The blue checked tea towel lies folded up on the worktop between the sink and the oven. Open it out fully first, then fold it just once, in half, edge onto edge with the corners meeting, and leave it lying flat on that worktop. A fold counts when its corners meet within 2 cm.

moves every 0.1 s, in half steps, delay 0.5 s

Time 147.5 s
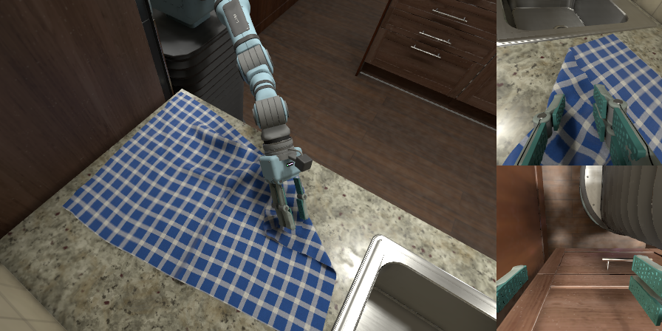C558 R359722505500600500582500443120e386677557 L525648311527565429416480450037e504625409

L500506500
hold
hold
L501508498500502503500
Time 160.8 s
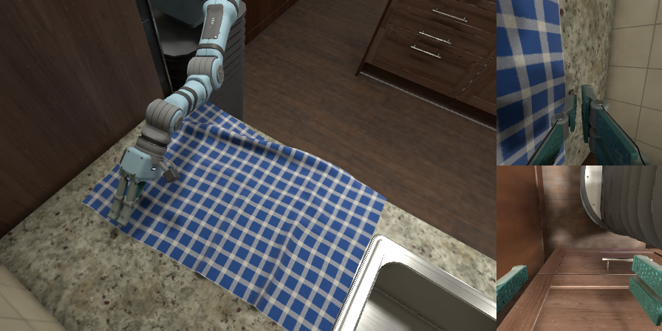C558 R359722505500600500582500443120e386677557 L431646310460555426474416452006e469631408

L497522500500496500500
L500512500
L502506501
hold
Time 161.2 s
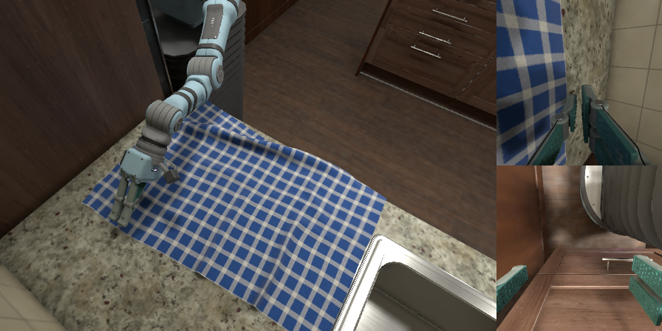C558 R359722505500600500582500443120e386677557 L431649309464555425476416451006e468632409

hold
hold
L496504495499498502500
L494504488496496502500
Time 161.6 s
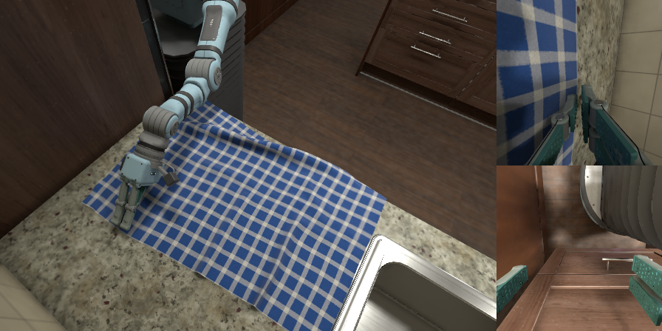C558 R359722505500600500582500443120e386677557 L430652310465555424477416451005e468634409

L487504484493494503500
L483504479491494503500
L481504475489492505500
L479502473489492505500
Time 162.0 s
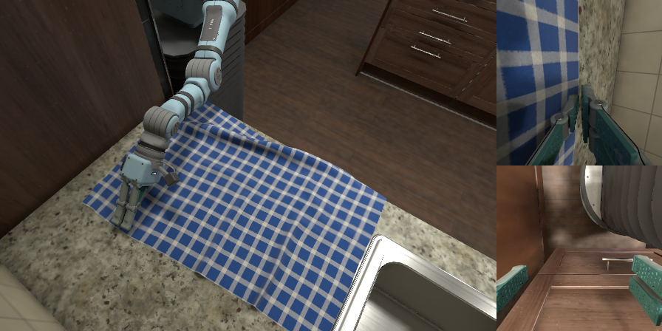C558 R359723505500600500582500443120e386677557 L430652309465554424477416450005e468634409

L484502484
L495502494497498500500
hold
L500500500
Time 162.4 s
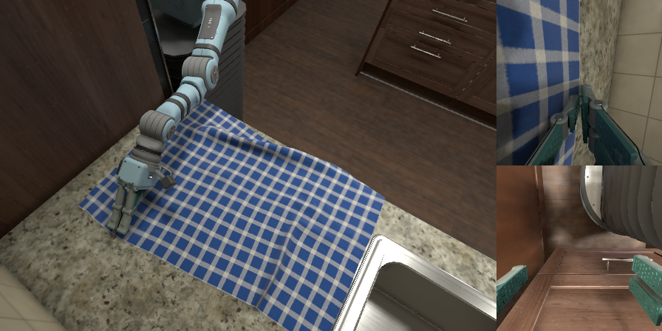C558 R359722505500600500582500443120e386677557 L428653306467549420481413454005e464630409

hold
hold
R500498500
R500490500e500492500 L500492500e500492500
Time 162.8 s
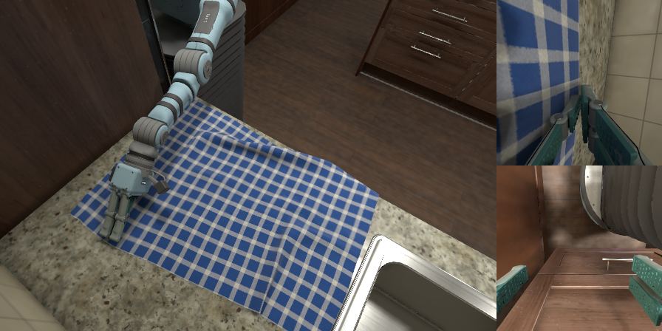C558 R359723505500600500582500443120e386677557 L425653303469545417484411457004e461627408

R500476500e500476500 L500478500e500476500
R500462500e500462500 L500460500e500462500
R500450500e497456500 L500448500e500456500
R499450502e496458499 L502448501e500458500
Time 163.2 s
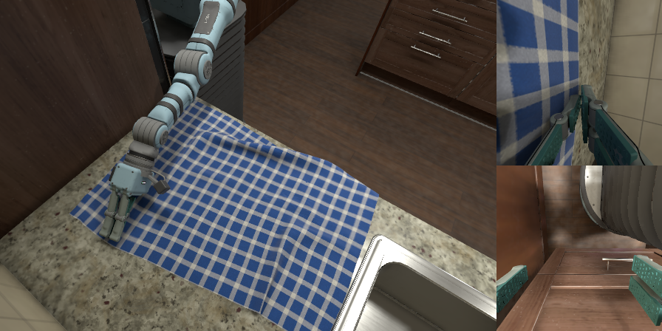C558 R359722505500600500582500443120e386677557 L425653303469545417484411457005e461627408

R500456500e497460500 L500454500e500460500
R500460500e500460500 L500460500e500462500
R500464500e501460498 L500464500e499462502
R500462500e500458500 L500460500e500460500
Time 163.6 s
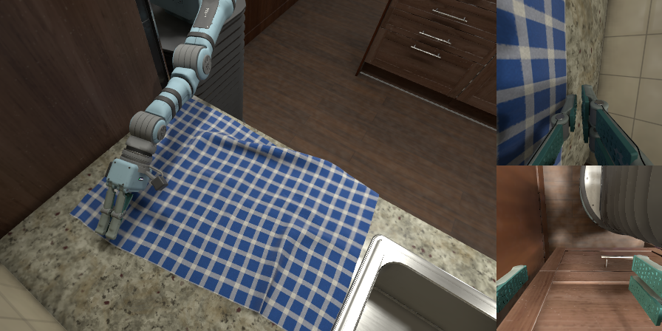C558 R359714505500600500582500443120e386671557 L425645303469545417484411457006e461620408

R500464500e503458500 L500462500e500460500
R500476500e506462502 L499476502e499464502
hold
hold
